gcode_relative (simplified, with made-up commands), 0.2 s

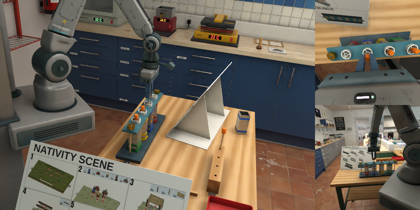R 412 -128 184, 1 0 -100, -77 -63 -1, 14. Base. Camera -248 -1070 714, 54 71 -45, 82 -57 8

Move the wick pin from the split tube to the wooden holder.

G91 G1 X-0.3 Y0.1 Z40.9 A0.0 B0.0 C0.0 S4.7
